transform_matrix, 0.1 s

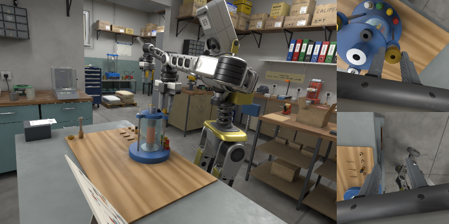R 400 -349 1151, 0 0 -100, -76 -65 0, 47. L 378 169 1093, 0 0 -100, -64 77 0, 29. Base. Camera 573 960 1301, -25 -93 -26, -97 23 9
right matrix: 0.645 -0.764 0.000 0.400 -0.764 -0.645 0.003 -0.349 -0.002 -0.002 -1.000 1.151; gripper: 0.047
left matrix: -0.769 -0.639 0.003 0.378 -0.639 0.769 0.000 0.169 -0.002 -0.002 -1.000 1.093; gripper: 0.029
base: 0.000 0.000 0.000

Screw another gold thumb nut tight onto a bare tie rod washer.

left matrix: -0.769 -0.639 0.003 0.378 -0.639 0.769 0.000 0.169 -0.002 -0.002 -1.000 1.090; gripper: 0.019
